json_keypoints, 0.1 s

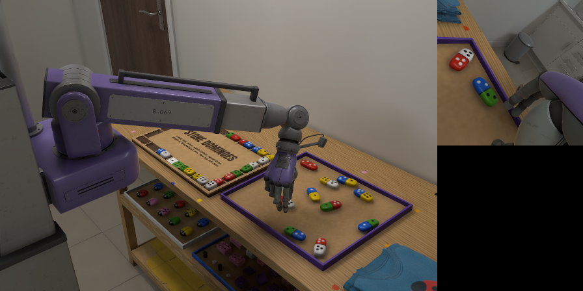R 470 -280 69, 0 1 -100, -87 -49 -1, 42, tips 15 19 122, 23 76 123, 6 76 123, -9 31 79, -18 32 70. Base. Camera -303 -1089 883, 50 72 -49, 80 -60 -6
{"arm": {"points": [469.9, -280.8, 188.9, 497.4, -265.1, 69.1, 443.2, -295.2, 68.7], "thumb": [15.0, 19.0, 122.0], "index": [23.4, 76.3, 123.1], "middle": [5.9, 75.8, 122.8], "ring": [-8.8, 31.4, 78.7], "little": [-18.1, 32.4, 70.2]}, "base": [0.0, 0.0, 0.000]}

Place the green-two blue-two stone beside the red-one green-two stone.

{"arm": {"points": [452.7, -326.9, 180.2, 483.3, -319.8, 60.3, 422.6, -335.1, 60.2], "thumb": [15.1, 19.1, 122.0], "ring": [-8.7, 30.7, 77.5], "little": [-17.4, 32.7, 70.4]}}
